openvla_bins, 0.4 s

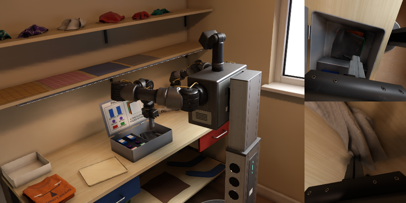R 205 61 2423, 7 93 37, -8 -36 93, 2. L 1 154 1884, 16 89 44, 68 22 -70, 0. Base. Camera 1746, -7 -93 -36

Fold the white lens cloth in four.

128 124 124 127 126 127 8 129 127 129 130 130 126 1 128 128 128
